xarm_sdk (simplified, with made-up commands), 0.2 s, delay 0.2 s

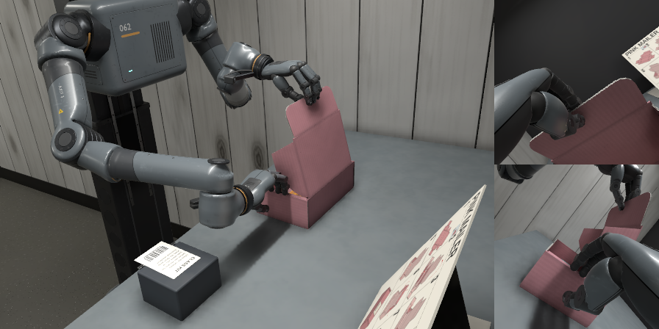R 553 -58 77, -4 63 -78, -4 78 63, 35, tips 17 22 123, 26 73 125, 6 73 124, -15 72 121. L 574 86 280, 63 3 -78, -78 -3 -63, 0, tips 17 -42 122, 24 -55 124, 6 -56 123, -13 -57 121. Base. Camera 1158 -809 627, -60 68 -43, 77 63 -8
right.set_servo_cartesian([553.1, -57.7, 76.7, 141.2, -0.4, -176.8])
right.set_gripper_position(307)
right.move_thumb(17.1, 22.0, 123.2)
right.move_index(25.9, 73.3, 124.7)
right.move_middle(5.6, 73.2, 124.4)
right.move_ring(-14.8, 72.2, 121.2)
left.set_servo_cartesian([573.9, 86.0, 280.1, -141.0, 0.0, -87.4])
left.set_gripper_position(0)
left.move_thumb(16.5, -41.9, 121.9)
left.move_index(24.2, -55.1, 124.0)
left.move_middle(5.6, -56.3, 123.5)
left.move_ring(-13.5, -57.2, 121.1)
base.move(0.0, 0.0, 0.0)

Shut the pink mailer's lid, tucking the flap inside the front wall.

right.set_servo_cartesian([553.2, -56.2, 61.5, 142.9, -1.4, -176.9])
right.set_gripper_position(168)
right.move_thumb(17.2, 21.9, 123.2)
right.move_index(24.9, 65.2, 123.7)
right.move_middle(5.6, 66.2, 124.4)
right.move_ring(-15.2, 72.1, 121.2)
left.set_servo_cartesian([549.7, 85.6, 230.7, -124.9, 0.4, -87.2])
left.set_gripper_position(5)
left.move_thumb(20.5, -67.1, 108.8)
left.move_index(23.2, -39.9, 117.5)
left.move_middle(5.6, -49.1, 120.4)
left.move_ring(-13.5, -52.2, 119.1)
